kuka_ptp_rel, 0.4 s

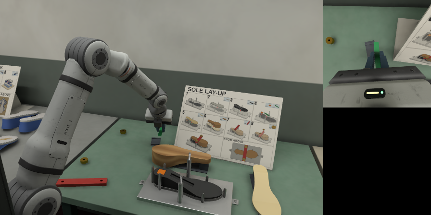R joints 35 28 102 29 27 -50, 602 -322 88, 49 -8 -87, -15 -99 1, 15. Torso joints 379. Base. Camera -472 -333 631, 93 1 -38, 2 -100 2

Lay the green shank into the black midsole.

PTP_REL {A1 4.45, A2 -10.20, A3 7.96, A4 -20.03, A5 -5.72, A6 35.61}
GRIP(11.6)
